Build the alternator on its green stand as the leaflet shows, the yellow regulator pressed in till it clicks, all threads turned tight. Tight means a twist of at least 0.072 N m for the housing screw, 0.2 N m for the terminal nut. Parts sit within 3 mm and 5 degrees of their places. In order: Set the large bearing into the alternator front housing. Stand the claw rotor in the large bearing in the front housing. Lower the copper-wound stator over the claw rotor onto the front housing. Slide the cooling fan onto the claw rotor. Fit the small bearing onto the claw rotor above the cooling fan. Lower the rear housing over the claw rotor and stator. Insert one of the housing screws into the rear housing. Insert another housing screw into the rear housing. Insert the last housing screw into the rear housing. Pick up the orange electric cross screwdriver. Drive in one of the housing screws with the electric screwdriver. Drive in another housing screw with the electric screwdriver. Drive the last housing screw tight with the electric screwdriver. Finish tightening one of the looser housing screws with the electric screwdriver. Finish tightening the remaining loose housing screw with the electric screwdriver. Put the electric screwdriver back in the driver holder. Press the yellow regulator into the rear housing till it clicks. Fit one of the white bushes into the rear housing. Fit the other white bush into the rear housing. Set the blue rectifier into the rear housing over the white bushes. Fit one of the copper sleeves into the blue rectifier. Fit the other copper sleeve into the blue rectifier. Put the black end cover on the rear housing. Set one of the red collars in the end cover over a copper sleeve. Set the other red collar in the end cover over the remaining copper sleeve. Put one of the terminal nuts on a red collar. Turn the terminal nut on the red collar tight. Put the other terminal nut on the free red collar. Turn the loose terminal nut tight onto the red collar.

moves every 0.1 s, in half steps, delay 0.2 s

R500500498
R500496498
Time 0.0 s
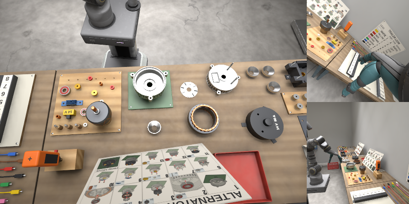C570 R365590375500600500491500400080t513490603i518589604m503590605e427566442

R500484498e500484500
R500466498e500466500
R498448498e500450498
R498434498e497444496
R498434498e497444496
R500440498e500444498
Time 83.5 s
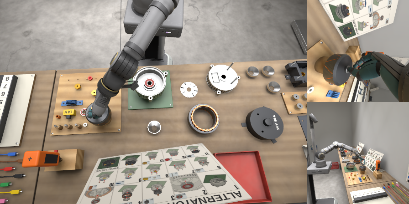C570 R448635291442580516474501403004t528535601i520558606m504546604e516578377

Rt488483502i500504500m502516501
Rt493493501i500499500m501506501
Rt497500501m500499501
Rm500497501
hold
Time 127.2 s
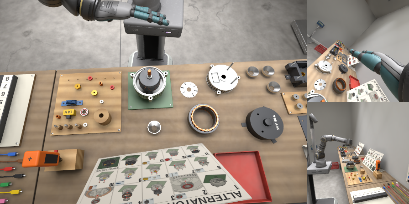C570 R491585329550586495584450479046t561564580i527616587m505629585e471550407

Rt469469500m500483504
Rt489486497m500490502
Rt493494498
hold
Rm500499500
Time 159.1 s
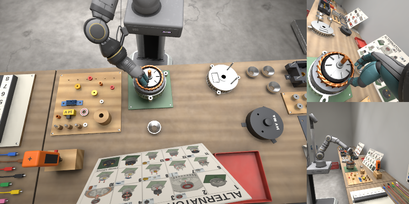C570 R486632318513599503571493430042t513512605i520567606m506567605e491552395

R369538455499546508500
R367542456499548508500
R367546456500548510500
R369548455500548510500
R371552455502546510500
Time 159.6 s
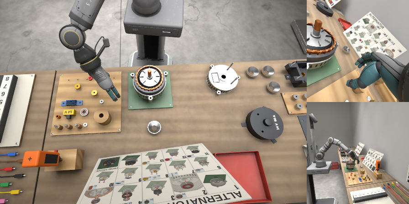C570 R460638309508600500546496411048t513509604i520569606m506569605e485558388

R377556458501544508500
R388560460501542508500
R407562467501534506500
R429562474501526506500
R455556483501516504500
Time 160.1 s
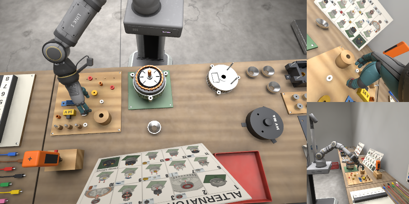C570 R436648301503600500518499402048t513509604i520569606m506569605e478571378

R476548492
R491530497498504502500
R498516500
hold
hold
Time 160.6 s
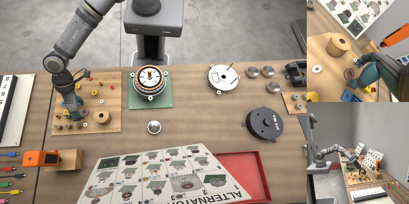C570 R426660298501600500506500400048t513509604i520569606m506569605e473581373

hold
R502510500
R504520499
R504528499
R502524500
R500516500
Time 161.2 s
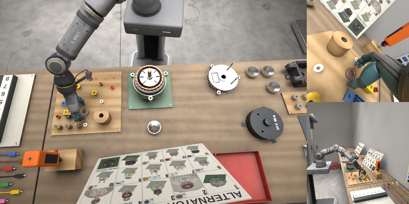C570 R427662298500600500506500400048t513509604i520569606m506569605e473582373

hold
hold
Rt500504500i500497500m500497500
Rt500507500i500495500m500495500
hold
Ri500495500m500495500
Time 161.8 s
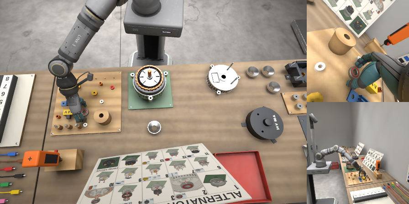C570 R427665298500600500505500400048t513509604i520569606m506569605e472583373

Rt500504500i500494500m500495500
Rt500504500i500494500m500495500
Ri500494500m500495500
Rt500499500i500498500m500495500
Rt500504499i500497499m499499499
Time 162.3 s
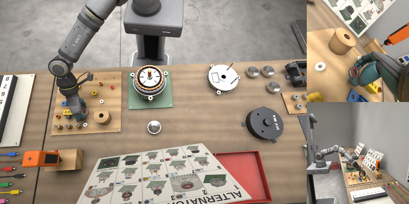C570 R427665298500600500506500400032t513516605i520561606m506561605e472583373

Rt500511498i499495499m499497499
Rt501518496i499492498m499495498
Rt501518496m500493498
Ri499490497m500492497
hold
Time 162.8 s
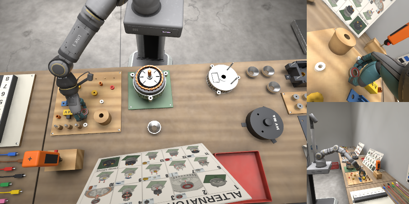C570 R427665298500600500506500400029t513518604i520559606m505560605e472583373

hold
R500484502500498500500t502517496i499491498m500492498
R505466503500496500500
R520442509500490500500
R539428516500484500500
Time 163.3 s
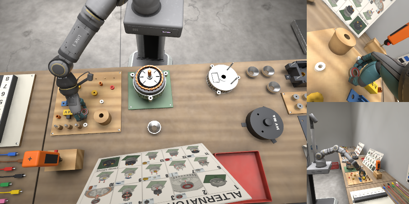C570 R427665298500600500506500400028t513518604i520558605m505559605e472583373

R566420527500472500500
R589416536500462500500
R605420543502454500500
R614424548502450500500
R618430551502448500500
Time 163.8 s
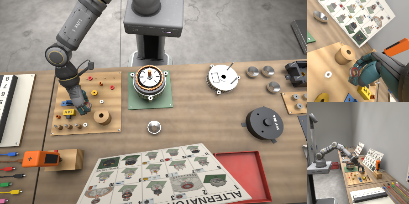C570 R436651302500600499520499402028t513518604i520558605m506559605e478571377

R620430551502448498500
R620432551502448498500
R620434551502448498500
R620436551500446500500
R620438551500448500500
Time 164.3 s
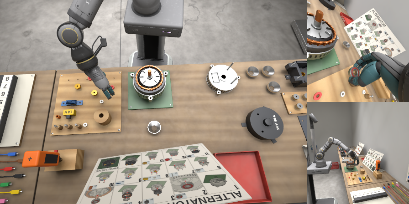C570 R460636312500600500553500415028t513518604i520558605m506559605e487557389

R616444547502450500500
R607454545502454500500
R594468539502458498500
R578480531502464498500
R554498521502476498500
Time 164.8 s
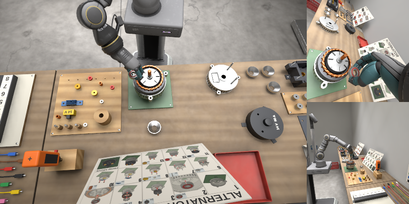C570 R485624322500600500580500440028t513518604i520558605m506559605e492548402

R533512513500484500500
R515516506
hold
R500502500
hold
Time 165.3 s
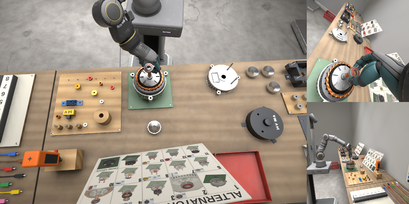C570 R496623327500600500589500455028t513518604i520558605m506559605e494547405

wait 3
R500504500
R500508500
R500512500
R500512500t503517496i498491498
R498512500
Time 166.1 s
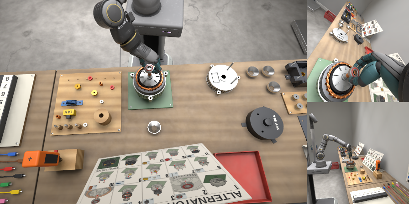C570 R497624327500600500590500455028t513518604i520558605m506559605e494547404

R498512500
R498514498
R500514498
R498514500
R498494500
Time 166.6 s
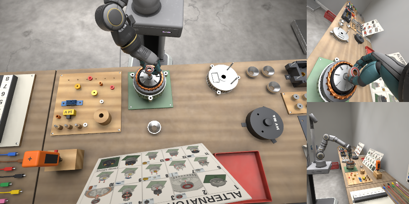C570 R497626327500600500589500455028t514518604i520558606m506559605e494548403

hold
hold
hold
hold
hold
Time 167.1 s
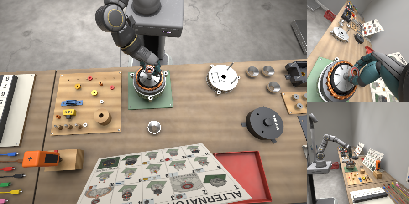C570 R497627327500600500589500455028t514518604i519559606m505559605e494548403

R498498500502500500500t500517496
R498498500504500497500
R498500498506500497500
R498506498
R498510498
R498512500
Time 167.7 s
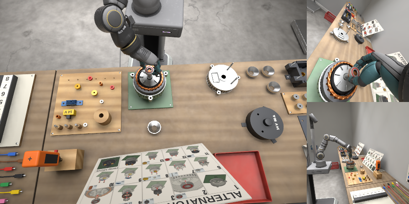C570 R497627327501600502589500455028t513518604i519558606m505559605e494548402

R498512500
R500512500
R500514500
R498514500
R498514500
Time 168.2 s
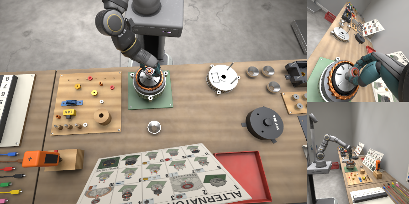C570 R497629327501600502590500455028t513518604i519558606m505559605e494549401

R498512500
R498512500
R498512500
R498514500
R498496500
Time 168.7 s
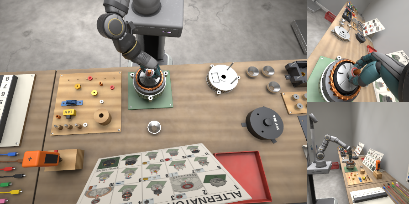C570 R497632327502600502589500455028t513518604i519558606m505559605e494549400

R498490500
hold
hold
hold
hold
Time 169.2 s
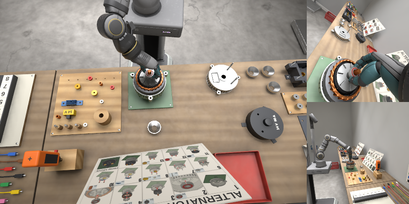C570 R497632327501600502589500455028t512518604i519558606m506560605e494549400

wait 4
R498498500500500502500
R500500500
R500504500
R498508500
R498512500
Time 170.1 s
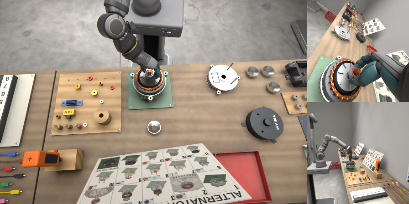C570 R497632327501600502590500455028t512518604i519558606m506559605e495549400

R498512500
R498512500
R498512500
R498512500
hold
